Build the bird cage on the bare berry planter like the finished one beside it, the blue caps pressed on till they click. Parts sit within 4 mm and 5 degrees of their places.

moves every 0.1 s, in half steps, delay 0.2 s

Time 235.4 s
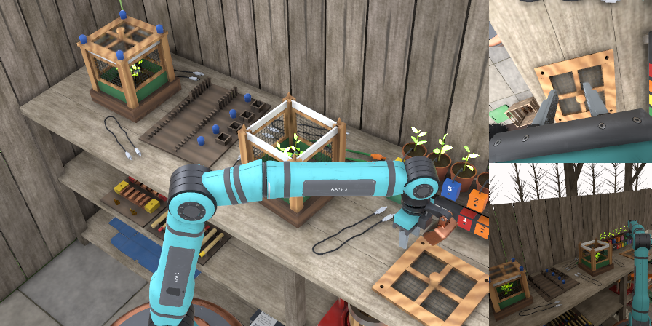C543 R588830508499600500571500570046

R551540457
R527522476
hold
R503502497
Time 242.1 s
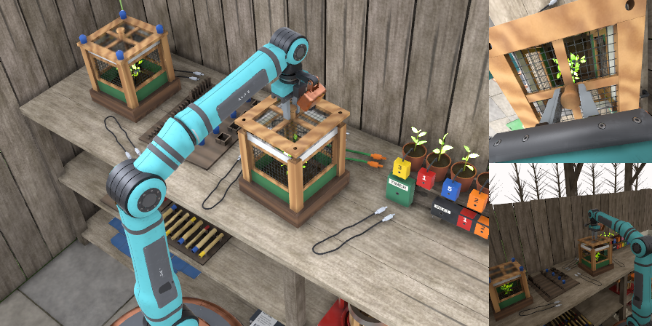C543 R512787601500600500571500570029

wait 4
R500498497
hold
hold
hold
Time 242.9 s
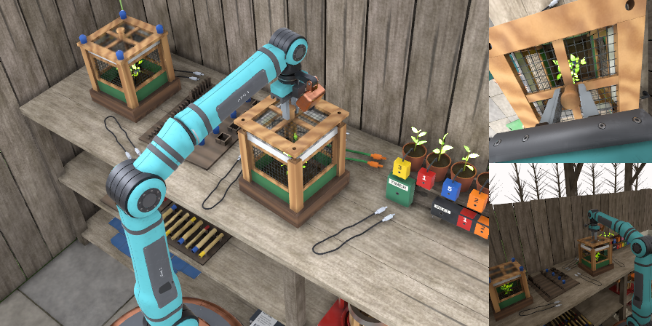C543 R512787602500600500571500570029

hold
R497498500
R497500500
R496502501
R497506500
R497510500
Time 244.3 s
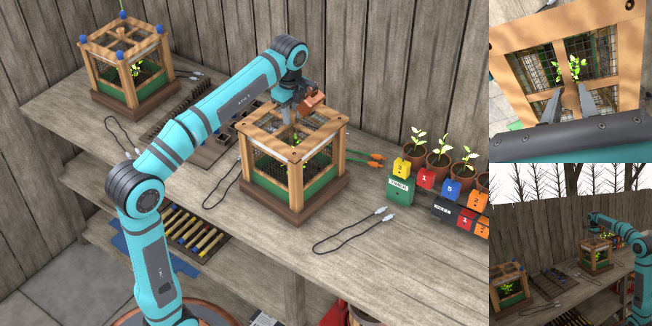C543 R512792602500600500572501570029

R496512499
R497508497
hold
hold
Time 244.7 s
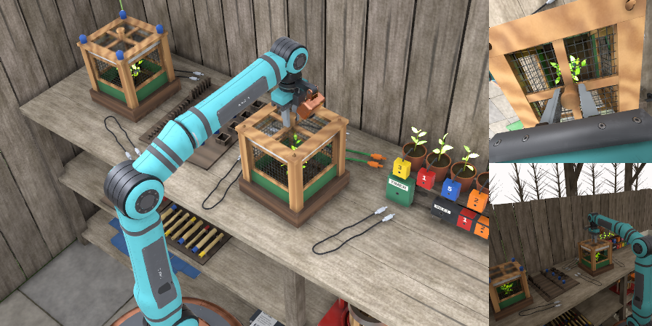C543 R512794602500600500572500570029

hold
hold
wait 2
R499500499500500500517
hold
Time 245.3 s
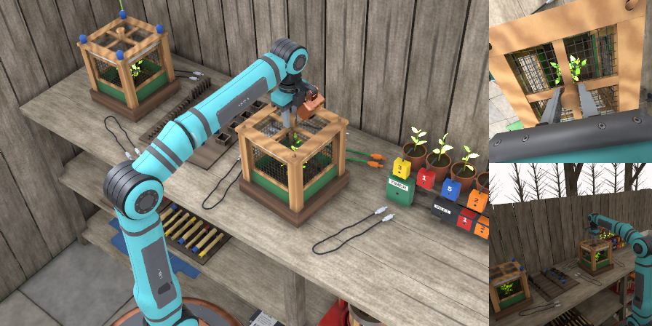C543 R512795602500600500572500570029

hold
hold
R499492499
R499474499
R499450499
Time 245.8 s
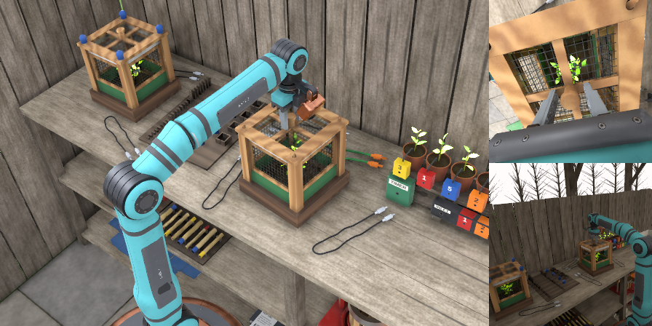C543 R512795602500600500572500570046

R497418500
R490398504
R469398517
R444422532
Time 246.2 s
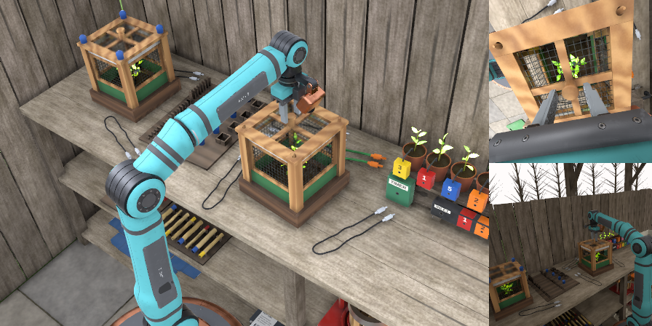C543 R512785602500600500572500570046

R416466549
R399508561
R391542567
R389558568
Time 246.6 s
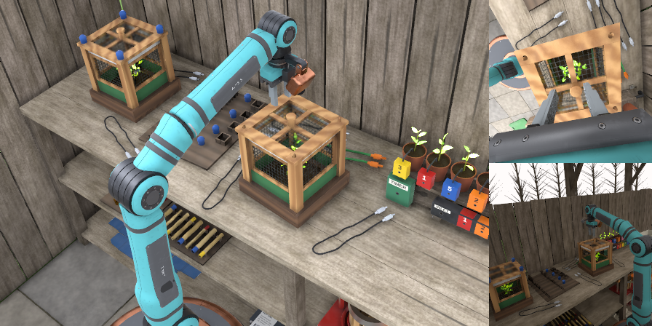C543 R501776608500600500572500570046

R392568568
R394572567
R395576568
R396580567
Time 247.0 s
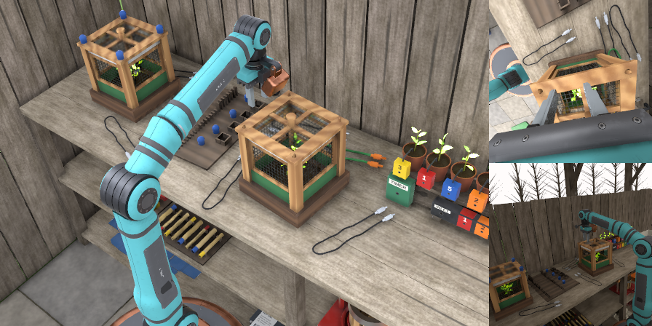C543 R484786619500600499572500570046

R398582565
R402584564
R405588564
R409592562
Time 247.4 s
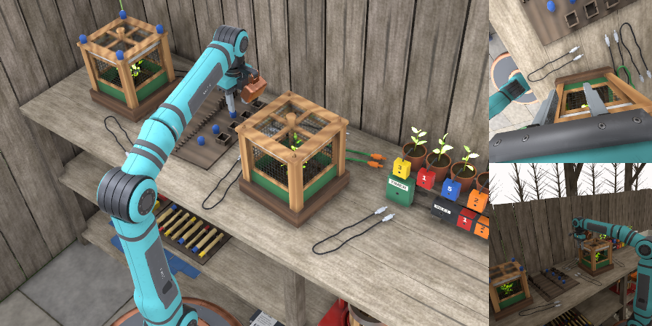C543 R468799630500600499572500570046

R412596562
R413598564
R415598565
R418598568
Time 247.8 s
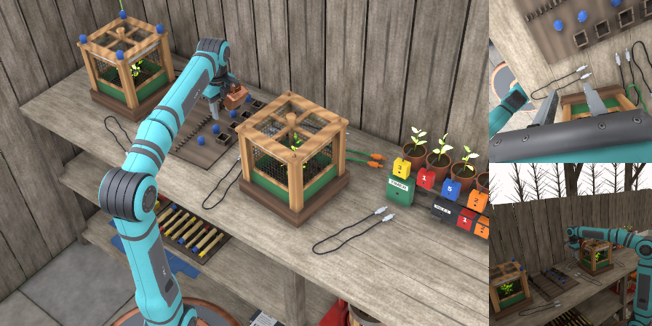C543 R454814640500600499572500570046

R420598568
R425596569
R432592568
R441588560
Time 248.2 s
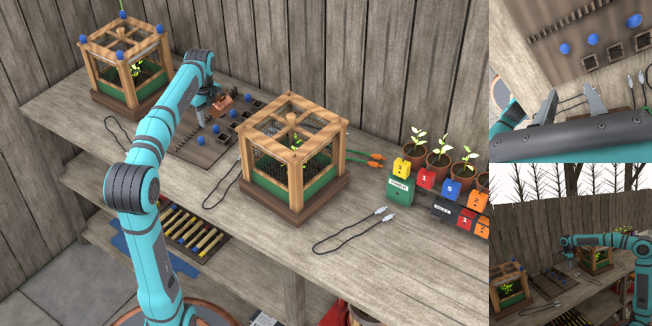C543 R442830651500600499572500570046

R457572544
R472554526
R487530510
hold
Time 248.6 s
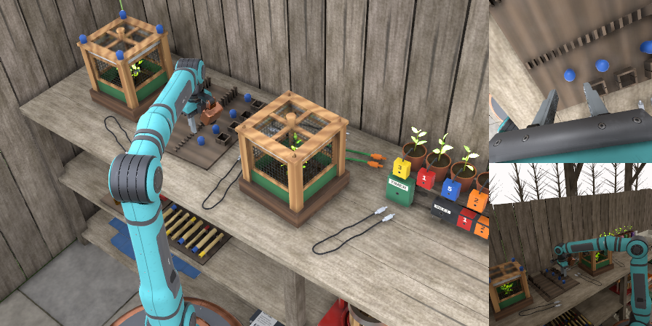C543 R434842660500600499572500570046

R499502499
hold
hold
hold
hold
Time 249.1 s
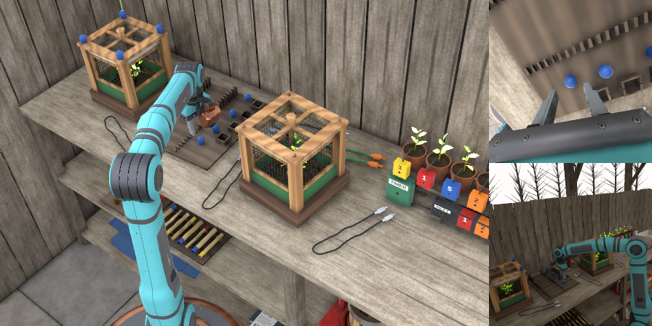C543 R433845660500600500572500570046

hold
R501496496
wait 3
R501514499500500500494
R501532499
R501554499
R500564497
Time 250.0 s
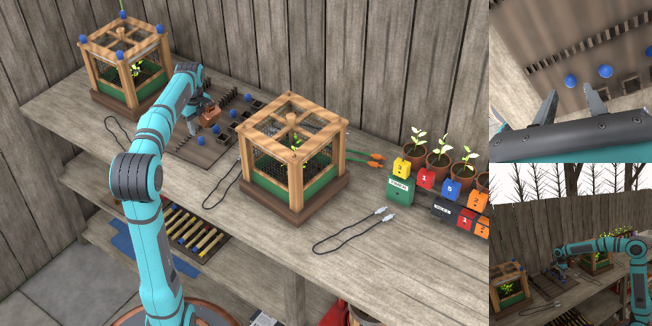C543 R433846660500600500572500570040

R500560497
R500548497
R500530497
hold
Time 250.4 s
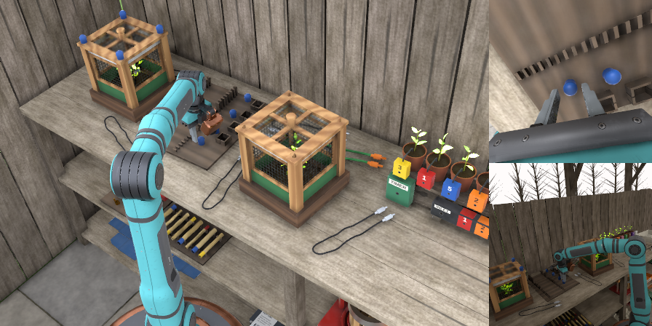C543 R433856660500600499572501570040

hold
hold
hold
R500496497501500499469
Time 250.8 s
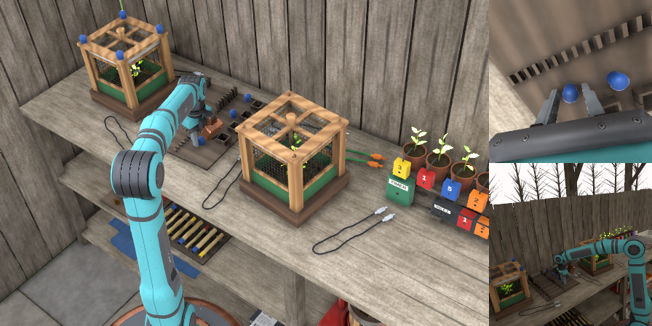C543 R433859660500600500572500570040

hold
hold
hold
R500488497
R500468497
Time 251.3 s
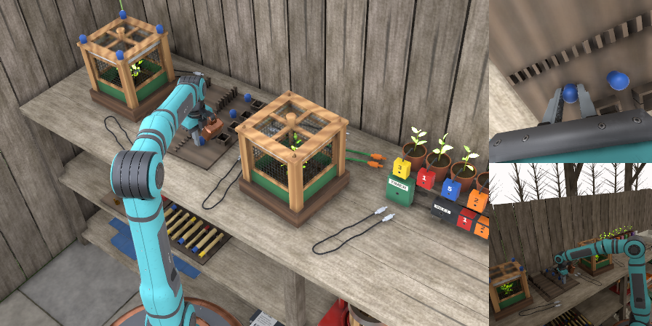C543 R433858660500600500572500570025

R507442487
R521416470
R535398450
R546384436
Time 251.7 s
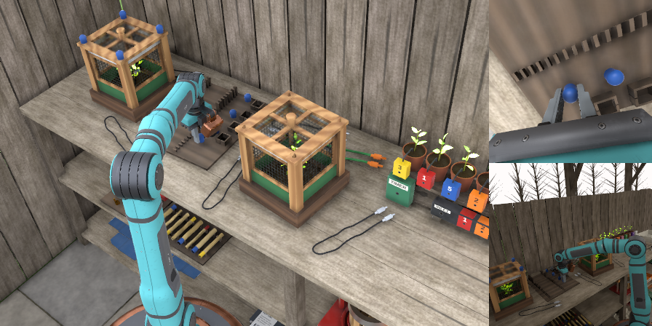C543 R434854660500600500572500570024

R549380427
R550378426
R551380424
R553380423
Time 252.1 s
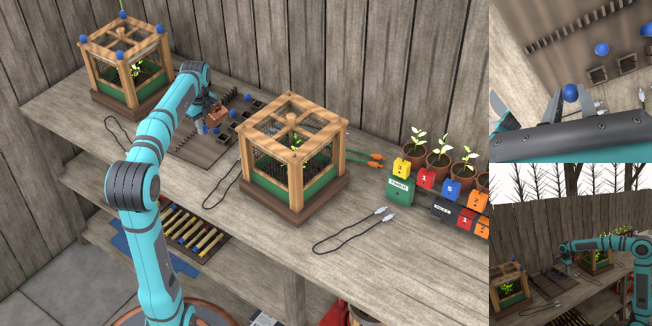C543 R441834649500600500572500570025

R553380423
R554380421
R555384420
R558388417
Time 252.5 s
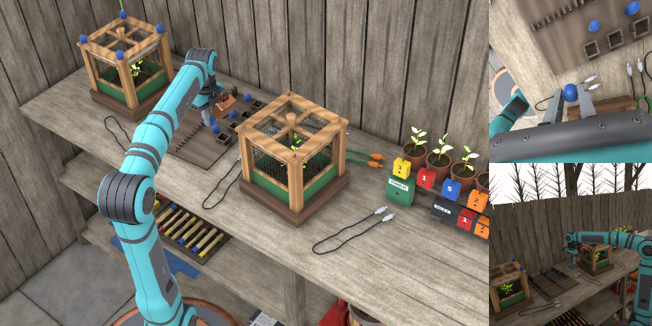C543 R450815637500600500572500570024

R561392414
R565398410
R571406407
R575414403
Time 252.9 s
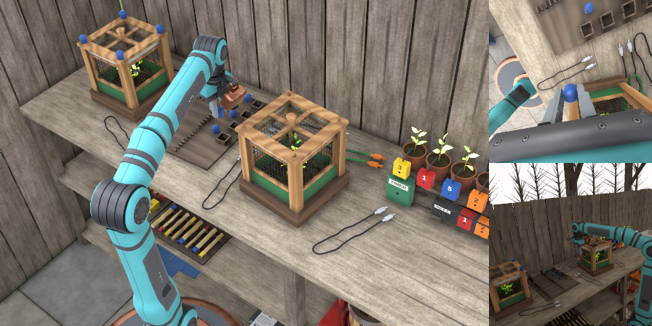C543 R459798624500600500572500570024

R582428401
R588442395
R593458393
R597476391
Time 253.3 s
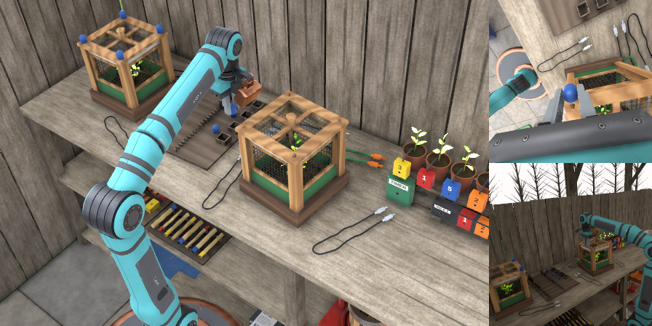C543 R472785609500600501572500570024

R600490391
R603500391
R603506391
R603512388
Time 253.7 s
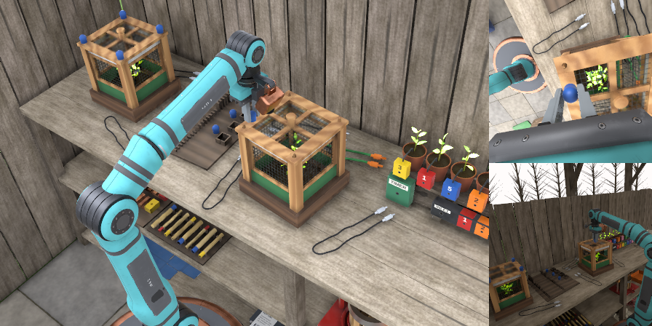C543 R488783592500600501572500570024

R599518393
R595526397
R581528411
R561528431
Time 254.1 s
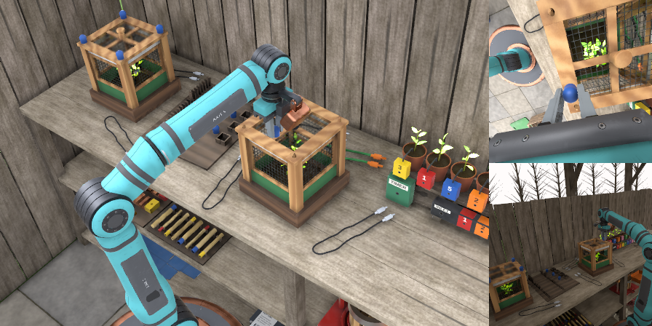C543 R503785575500600501572500570024

R540522456
R519514477
hold
hold
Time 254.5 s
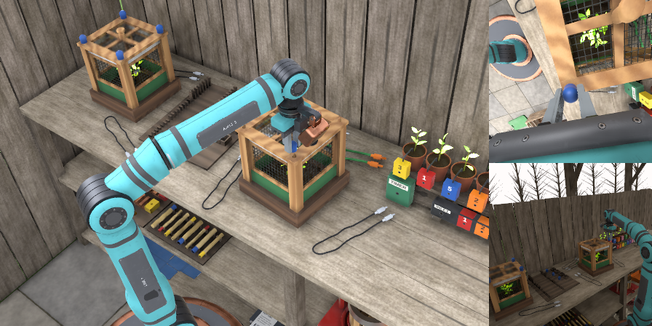C543 R512789566500600500572500570024

hold
hold
R499498499
hold
R497500500
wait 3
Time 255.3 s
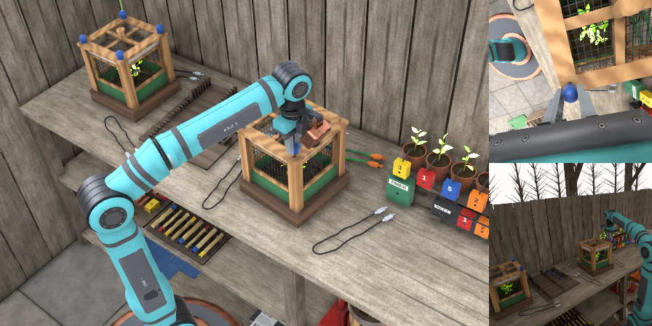C543 R512789566500600500572500570024

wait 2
R497502500
R497508500
R497516500
R497522500
R497524500
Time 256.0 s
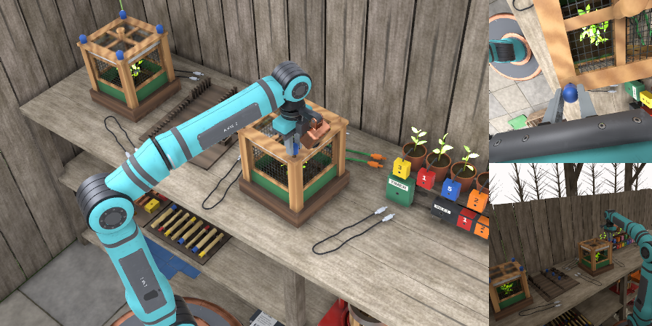C543 R512790566500600500572500570024

R499522499500500500500
R499522499
R499520499
R499526499
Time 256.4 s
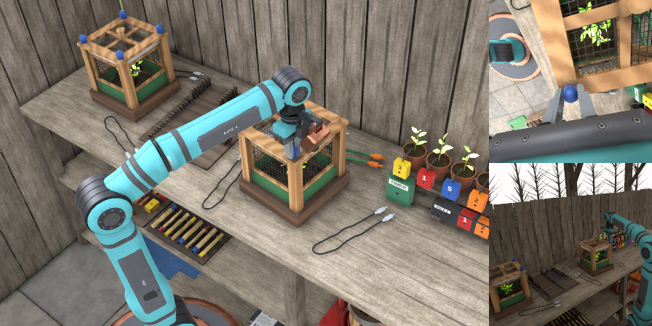C543 R512794566500600500572500570024

hold
hold
R500514500
R500504500
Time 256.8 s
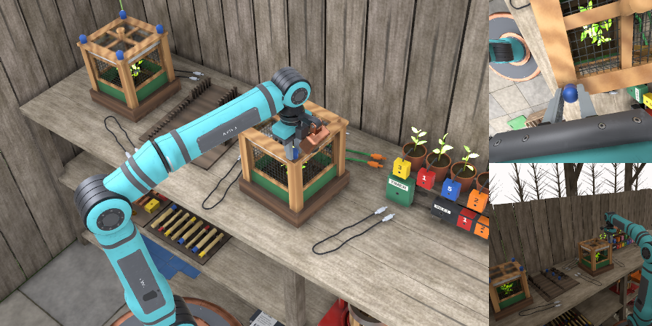C543 R511794566501600500572499570024

R500502500
hold
hold
hold
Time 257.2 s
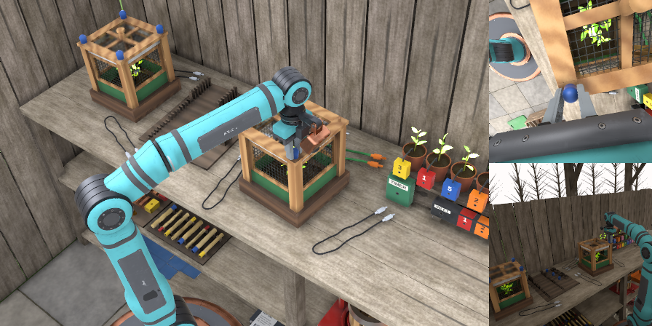C543 R512794566500600500572500570024

R499498499
hold
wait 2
R496498499500500500516
hold
